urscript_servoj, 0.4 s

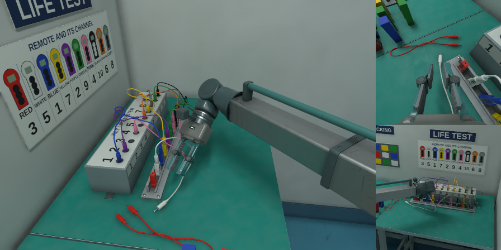R joints -40 88 239 239 49 -106 74, 609 689 91, -70 37 -61, 47 88 0, 20. Torso joints 579. Base. Camera 120 570 538, 83 15 -53, 15 -99 -4
servoj([-0.7001, 1.5306, 0.239, 0.239, 0.8629, -1.8426, 1.2944])
rq_move(201)
set_torso([0.579])
set_base([0.000, 0.000, 0.0000])

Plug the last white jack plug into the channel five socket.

servoj([-0.6903, 1.5114, 0.239, 0.239, 0.9144, -1.8450, 1.2917])
